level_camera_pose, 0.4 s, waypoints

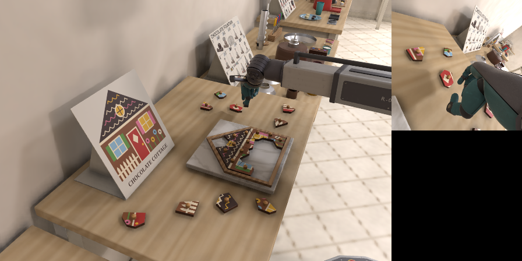R 220 662 1206, 1 100 -2, 0 2 100, 10, tips 17 27 104, 17 69 106, 6 36 86, -9 31 78, -18 32 70. Base. Camera 721, 2 55 83, 100 -4 0
R555666552501600498500502600010t500500500i500500500m500500500r500500500l500500500 B500500500

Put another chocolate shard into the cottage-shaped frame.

R540667583500600499450500587010t500499501r500500499
